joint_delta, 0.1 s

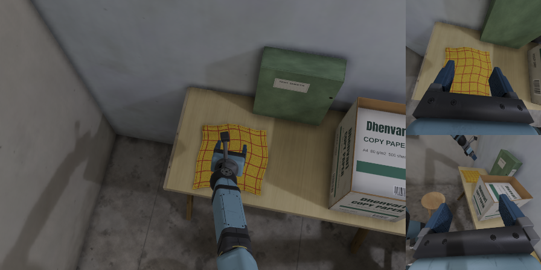R joints 72 18 -24 133 -105 82 4, 385 -52 408, 33 91 -26, 89 -21 40, 94. L joints -19 147 -22 96 -134 -15 98, 635 633 233, 79 0 -62, 0 -100 0, 70. Torso joints 87. Camera 205 585 1459, 35 11 -93, 20 -98 -4

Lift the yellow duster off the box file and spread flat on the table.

done
